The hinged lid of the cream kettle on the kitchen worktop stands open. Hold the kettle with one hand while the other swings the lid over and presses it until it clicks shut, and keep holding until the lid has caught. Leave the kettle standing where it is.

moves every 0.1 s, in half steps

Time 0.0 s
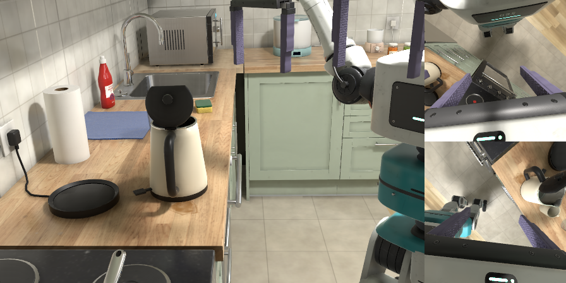C521 R528558497500600500434500575128e561516559 L571549442500600500567500425128e633508408

R500500500500500500493 L500500500500500500494
R498502500500502500500 L498502502502498500500
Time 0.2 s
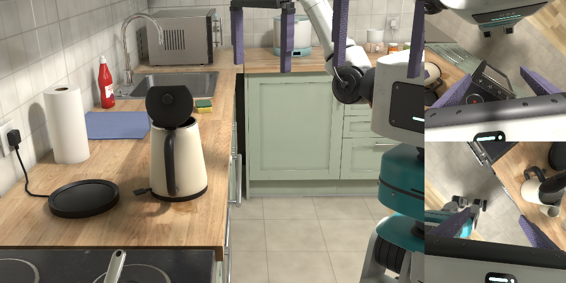C521 R528558497500600500434500575128e561516559 L571549442500600500567500425128e633508408

R496504500500504502486e492506503 L496506503504496500488
R490506499500506504500e485510504 L489510505508494501500
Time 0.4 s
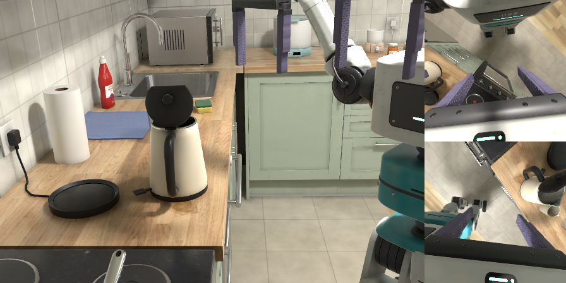C521 R527558497499600500435499576114e560516560 L570550442500600502568502427116e633508408

R486510498500510504493e486508502 L485516510512490499494
R480516496501516506500e486508500 L478524515516484500500
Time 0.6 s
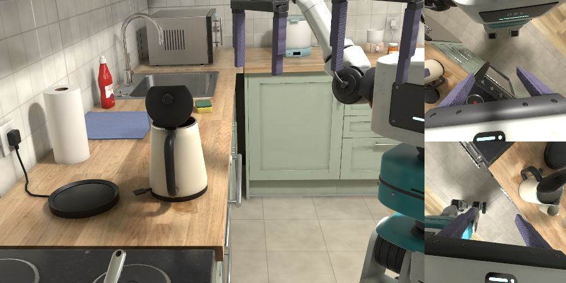C521 R526560496497600500439498579107e558517560 L568552444500600507571505430110e632509406

R474520495501522508492e480510500 L472532519522480501494
R470522494501524508500e484508500 L467536520526478499500
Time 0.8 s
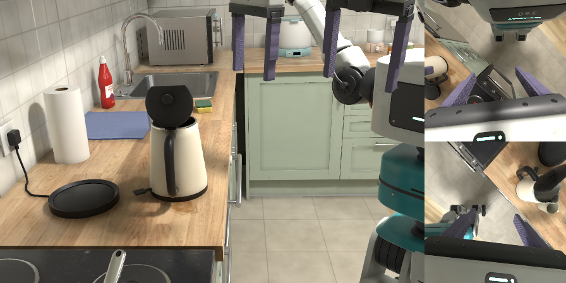C521 R523562496494600501446496584099e556518560 L565556446498599516577512437104e631511404

R468524494501526510493 L465538524528478499494
R468524494501526510500 L463538524528478501500
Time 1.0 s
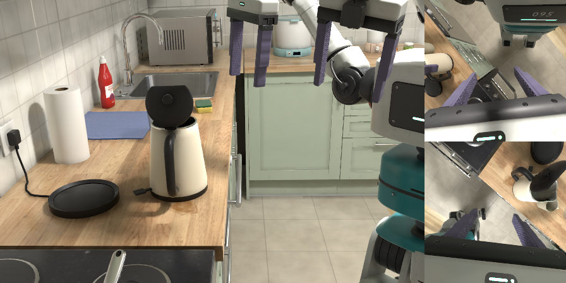C521 R519565495491600502455494589092e556518560 L561560448497596527582518446098e629513400

R470522494499526510493 L463536522528476501495
R468522494499526510500e497498494 L463536522526476501500
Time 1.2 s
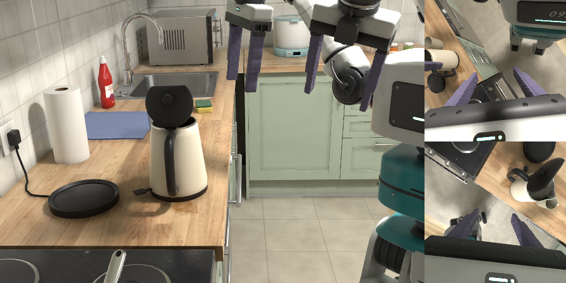C521 R516567495487599503465493593085e556518559 L557565451494593536587523456093e628516396

R468524494501526510493e485504494 L463536522528476501494
R468524494501526510500e483504492 L463538522528476499500
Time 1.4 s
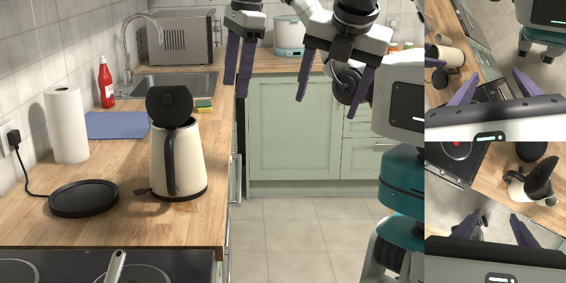C521 R512570494484599505475491596078e554518558 L552569453490589545590528467087e627518392

R468522494501526512493e487502492 L463536520528476499494
R470522496501526512500e489500489 L463536520528476501500
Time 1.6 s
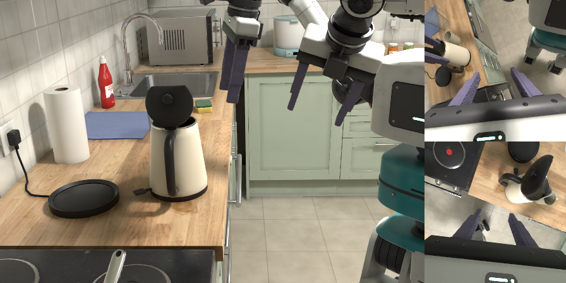C521 R509573493480598507486490598071e553518557 L548573456485583553593530478081e626521389

R470522494501526510493e485500488 L461536519526476501494
R468522494501526510500e479504487 L461536519526476501500
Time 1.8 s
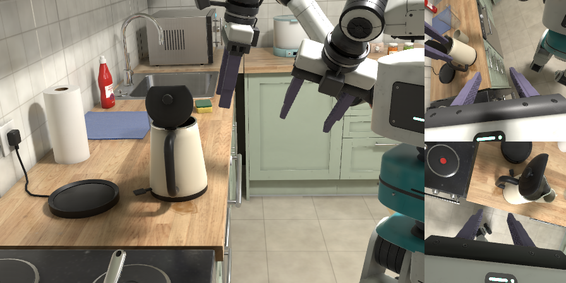C521 R505575493477597510496489599064e551518555 L544577458480578560594532490075e626525385

R466524496499524510493e475508489 L461536519528476501494
R468524496501524510500e480504485 L462534517528476501500
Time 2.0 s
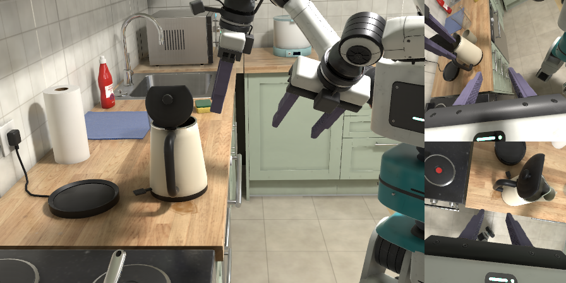C521 R501578492475596512506489599057e548519554 L540581460474571566594533503069e625528382

R470522494501526510494e482502482 L462534517528476501495
R470522494501526510500e478506483 L462534517528476501500
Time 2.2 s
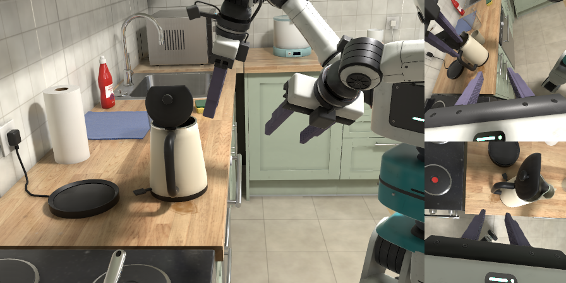C521 R498580492472595515517489598051e546519551 L535585462467563570593532515064e623532379

R470522496501526510500e474510483 L460534517528476499500
R470524496499526510500e478506481 L460534517526476499500
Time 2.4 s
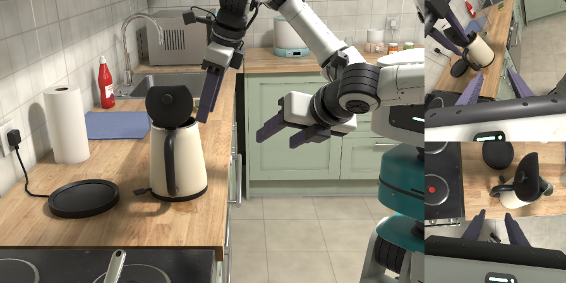C521 R495583491471594519527490596051e543520549 L531589464461556573592530527064e622537377

R470524496499526512500e480504479 L462534515526476501500
R470522496501526512500e476508479 L462534515528474501500
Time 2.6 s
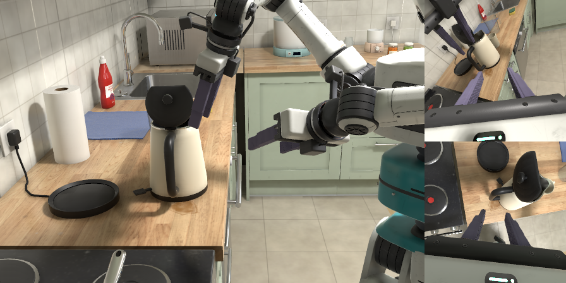C521 R492586491468592522537491592051e541520547 L526592466453548574588527538064e620542375

R470522496501526510500e479506475 L460534515528474501500
R470524498501526510500e479506475 L460534517528476501500
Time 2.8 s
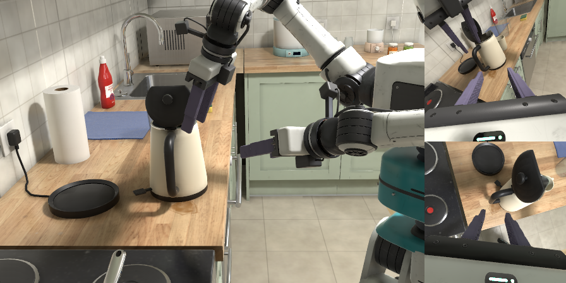C521 R488588490467591525547492588051e538521544 L522596467446540574584522549064e617549374

R472524499501526510500e477512477 L460532515528476501500
R474524499501524510500e479512477 L460530515526476501500
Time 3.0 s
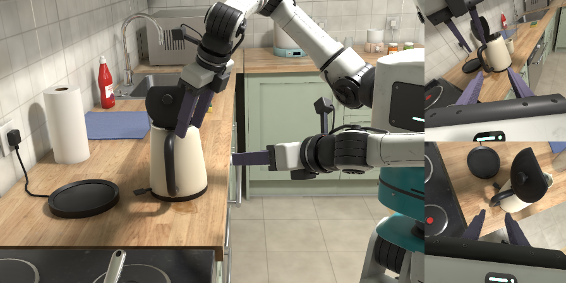C521 R485591490467590529556494583051e536522541 L517600469439532573579517559064e615557373

R474524499501524510500e479510477 L460528517526478499500
R476522499499522510500e476514481 L462526515524478499500
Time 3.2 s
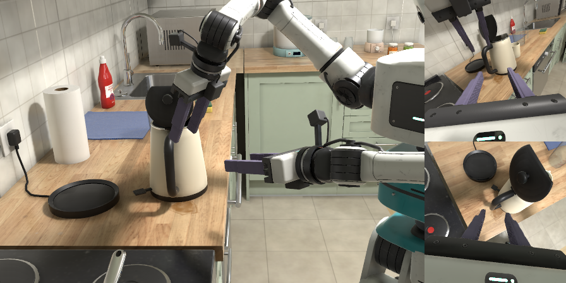C521 R482594490466588532564496577051e533523538 L513603471433525570574510567064e612566374

R480520500499520508500e480516483 L468522512522480501500
R484518502499516506500 L474518511518484502500
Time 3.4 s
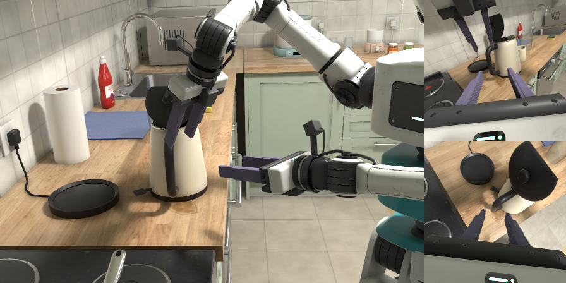C521 R480596490466588535569498572051e531525536 L509605472428519567569504572064e610574375

R490514503501512506500 L479512509514488502500
R494510503502508504500 L485506508508492501500
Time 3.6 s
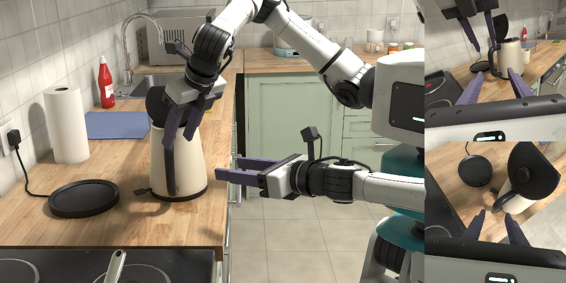C521 R479597490466587537572499569051e530525534 L507607473426516565566501575064e609580376

R496506502500506502500 L489502507506494501500
R498502502
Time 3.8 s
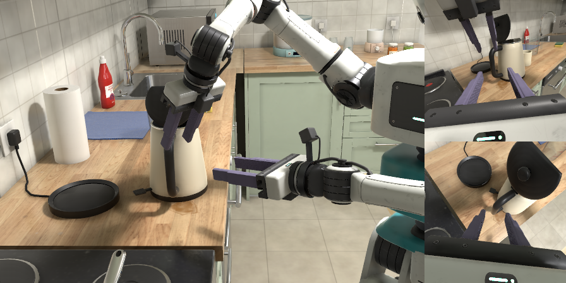C521 R479598491466587537574500568051e530525534 L506607474424514564564500576064e608582377

L498500502
R500500500
hold
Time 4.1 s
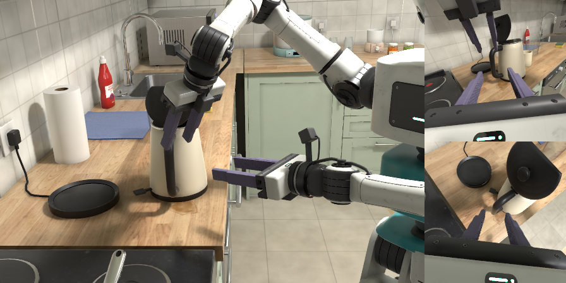C521 R479598491466587537574500568051e530525534 L506607474424514564564500577064e608583377

hold
R498508504
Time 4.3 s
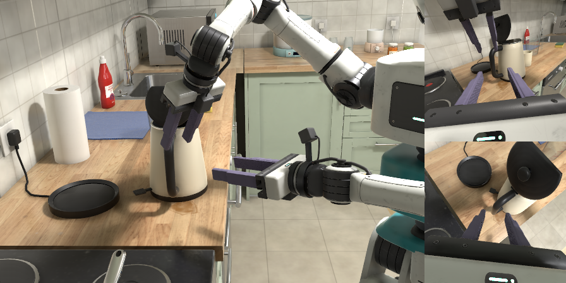C521 R479598491466587537573500568051e530526534 L506607474424514564564500577064e608583377

R493522509
R486540516
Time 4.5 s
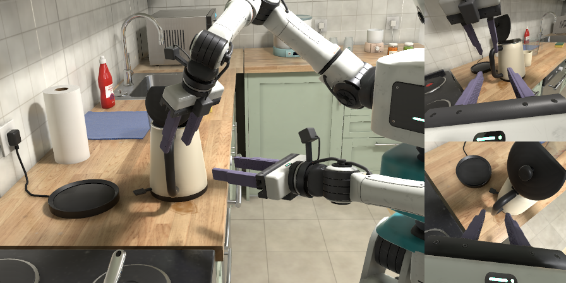C521 R478601492466587537573500568051e529526534 L506607474424514564564500576064e608583377

R479558524
R475564527
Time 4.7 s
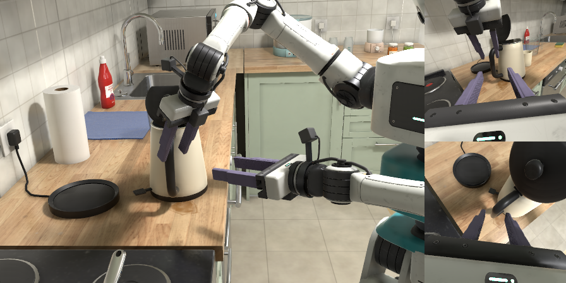C521 R475608495466587537574500568051e528529536 L506607474424514564564500576064e608583377

R477560525500500500460
R483544520500498502460
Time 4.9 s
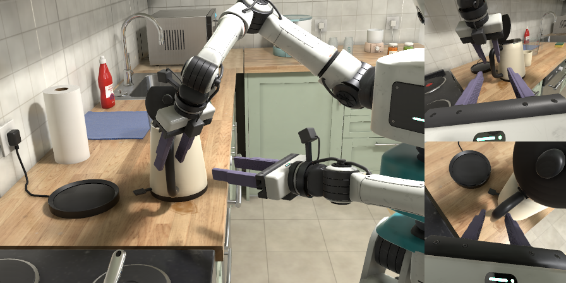C521 R472614498466587537574499568051e526532537 L506607474424514564564500576064e608583377

R490528513500498502460
R495514505500500500460
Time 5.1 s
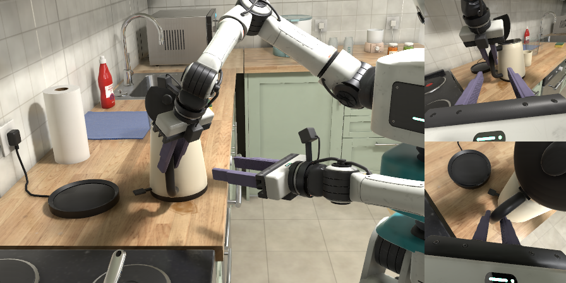C521 R471616498465586536573501568023e525533538 L506606474424514564564500576064e608583377

R498506502500500500475
hold
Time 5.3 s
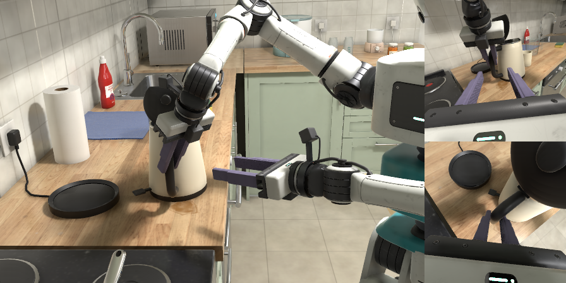C521 R472616498464586536573502568023e525533538 L506606474424514564564500576064e608583377

hold
hold
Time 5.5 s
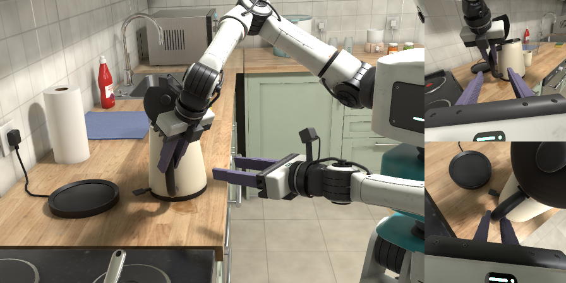C521 R471616498464586536573502568023e526533538 L506606474424514564564500576064e608583377

hold
R502504502
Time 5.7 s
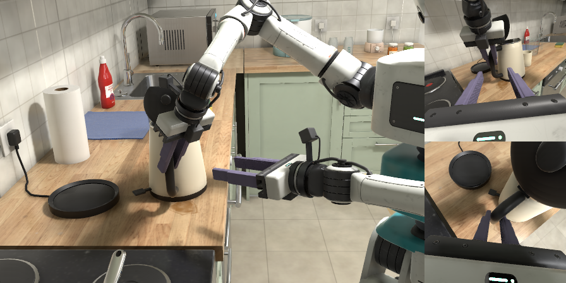C521 R471616498464586536573502568023e526533538 L506607474424514564564500576064e608583377

R504504500503496494500
R510504497503492494500
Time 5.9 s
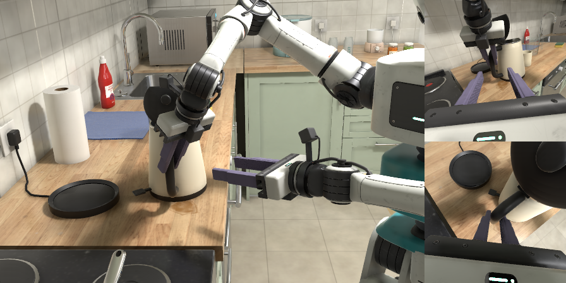C521 R472617498463586536572502569023e526533538 L506607474424514564564500576064e608583377

R517504494503488494500
R526502489501486494500
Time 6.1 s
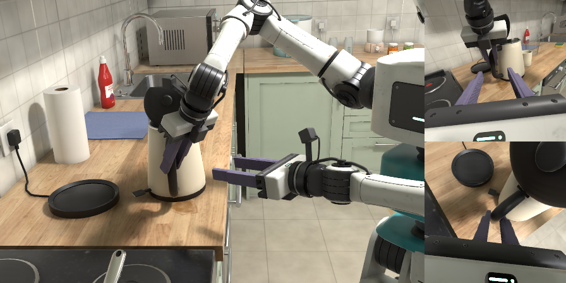C521 R473617498462586534569502573023e526533539 L506607474424514564564500576064e608583377

R532502486501484494500
R534502484502482496500
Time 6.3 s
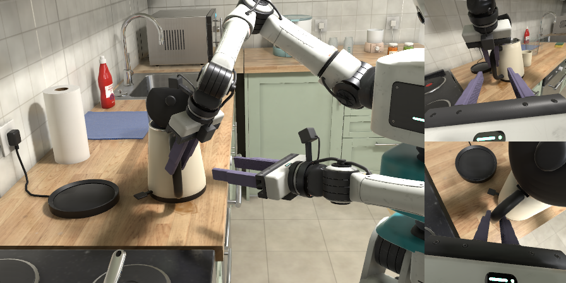C521 R477617496459586531563502577023e527533541 L506607474424514564564500576064e608583377

R536502484502482496500e503502510
R536502484503482494500
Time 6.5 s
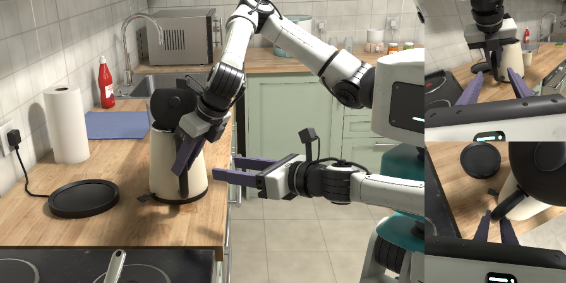C521 R481617494457586528557502582023e528533543 L506607474424514564564500576064e608583377

R534502486503482494500
R529502489502486496500
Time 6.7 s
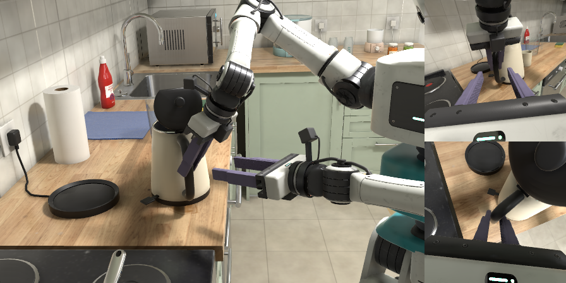C521 R484617492455586525551502586023e528533545 L506607474424514564564500576064e608583377

R523502491502490496500
R517502494502494496500
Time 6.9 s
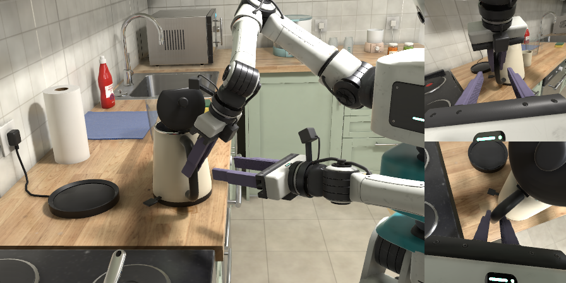C521 R486617492455586523549502587023e529533545 L506607474424514564564500576064e608583377

R510502497502496496500
hold
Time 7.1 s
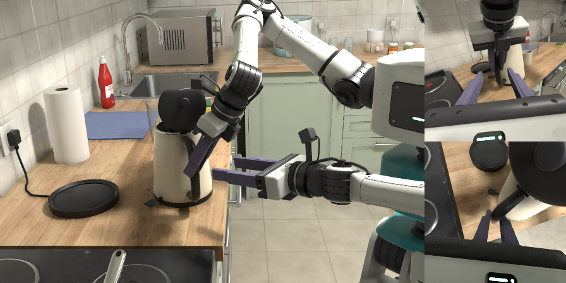C521 R487617491454586522547502588023e529533546 L506607474424514564564500576064e608583377

hold
hold
